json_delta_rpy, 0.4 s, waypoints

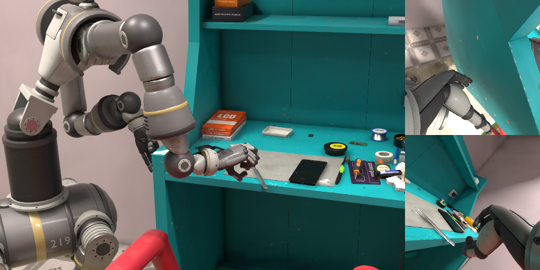R 470 -607 808, 70 -4 -71, 71 -9 70, 13, tips 14 21 91, 14 58 91, 5 36 62, -9 34 55, -18 33 49. L 355 -233 726, -15 -90 -41, -48 -30 83, 81, tips 13 10 103, 18 -89 104, 3 -89 105, -11 -90 102, -24 -88 86. Camera -230 -1834 1407, 39 86 -34, 90 -43 -3

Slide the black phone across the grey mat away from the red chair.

{"right": {"position": {"x": -8.5, "y": -7.6, "z": -28.2}, "rotation": {"roll": 2.1, "pitch": -24.1, "yaw": 9.6}, "grip": 0.16, "thumb": {"thumb_x": 0.0, "thumb_y": 0.1, "thumb_z": 0.0}, "index": {"index_x": 0.0, "index_y": 0.6, "index_z": 0.4}, "middle": {"middle_x": 0.0, "middle_y": 0.0, "middle_z": 0.1}, "ring": {"ring_x": 0.0, "ring_y": 0.1, "ring_z": -0.6}, "little": {"little_x": 0.6, "little_y": 0.0, "little_z": -0.7}}, "left": {"position": {"x": 0.2, "y": -0.1, "z": -0.1}}}
